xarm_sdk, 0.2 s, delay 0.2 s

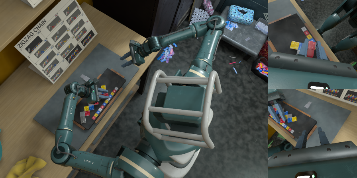R 418 -219 123, 53 52 -67, 71 -71 1, 35. L 396 -26 73, -50 -50 -71, -71 70 0, 25. Base. Camera 92 279 1229, 16 -34 -93, -83 -56 6
right.set_servo_cartesian([417.7, -219.2, 123.5, 179.2, -48.0, 45.6])
right.set_gripper_position(268)
left.set_servo_cartesian([396.3, -25.6, 72.9, -180.0, -45.0, -134.5])
left.set_gripper_position(191)
base.move(0.0, 0.0, 0.0)

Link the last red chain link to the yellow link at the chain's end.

right.set_servo_cartesian([417.7, -219.3, 123.4, 179.2, -48.0, 45.6])
left.set_servo_cartesian([396.5, -88.9, 66.5, -180.0, -45.0, -135.0])
left.set_gripper_position(177)
base.move(-0.1, -0.1, 0.0)
